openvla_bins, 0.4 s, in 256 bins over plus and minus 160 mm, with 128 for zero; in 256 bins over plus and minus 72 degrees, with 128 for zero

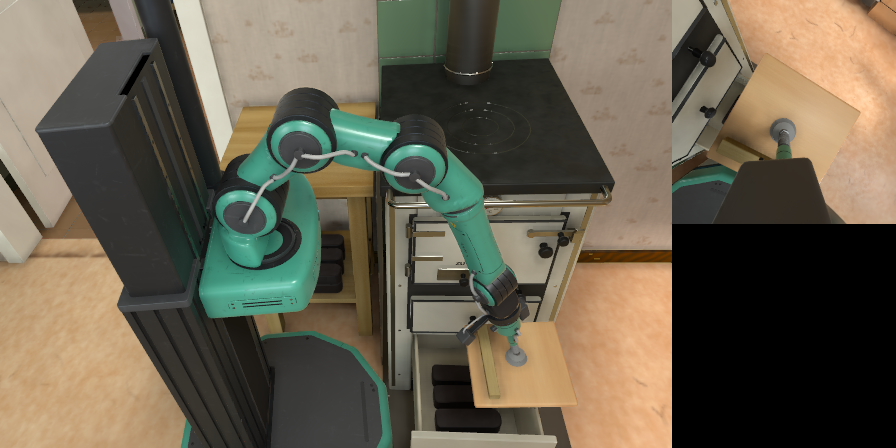R 391 285 1074, 40 66 64, 48 45 -75, 0. Camera 1493, -8 -73 -68

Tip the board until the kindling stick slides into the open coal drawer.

129 132 132 128 128 128 0
